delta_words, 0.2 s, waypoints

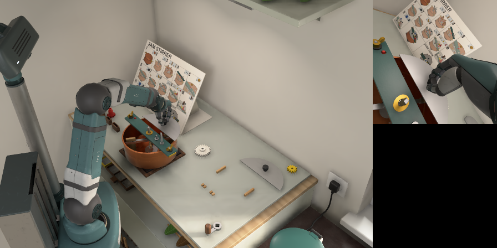R -135 1117 1371, 0 100 2, 43 -1 90, 15, tips 15 31 124, 23 60 125, 7 62 125. Base. Camera 1270, -2 64 77, 100 4 0

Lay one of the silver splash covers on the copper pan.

R left 11 down 6 near 8 tipaway 0 close 14t502522492i498488495m499489495 B500500500
